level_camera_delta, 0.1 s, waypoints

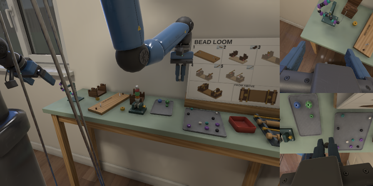R 183 199 672, 1 100 -1, 99 -1 -16, 13. L -447 189 638, 7 73 68, 99 0 -11, 94. Base. Camera 1197, -1 37 93, 100 2 0

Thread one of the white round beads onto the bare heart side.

R472501511501501501487 L500500500498500500500 B500500500
